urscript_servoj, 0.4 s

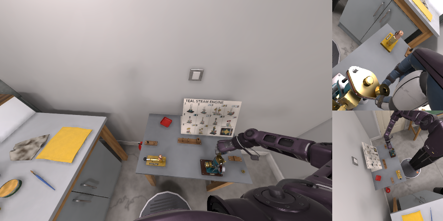R joints 28 81 -73 91 131 -43 -105, 305 -355 193, 0 -1 -100, 19 98 -1, 5, tips 11 26 104, 13 51 105, 6 36 57, -9 34 52, -17 33 46. Torso joints 868. Base. Camera 127 -18 827, 65 -11 -75, -17 -99 0
servoj([0.4970, 1.4160, -1.2785, 1.5868, 2.2889, -0.7464, -1.8326])
rq_move(238)
set_thumb([0.011, 0.026, 0.104])
set_index([0.013, 0.051, 0.105])
set_middle([0.006, 0.036, 0.057])
set_ring([-0.009, 0.034, 0.052])
set_little([-0.017, 0.033, 0.046])
set_torso([0.868])
set_base([0.000, 0.000, 0.0000])

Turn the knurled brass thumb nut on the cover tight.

servoj([0.3680, 1.5466, -1.3842, 1.9108, 2.7555, 0.1225, -1.5628])
rq_move(255)
set_thumb([0.015, 0.040, 0.100])
set_index([0.015, 0.038, 0.100])
set_middle([0.006, 0.036, 0.054])
set_ring([-0.008, 0.034, 0.049])
set_little([-0.017, 0.033, 0.044])
set_base([0.000, 0.000, -0.0001])
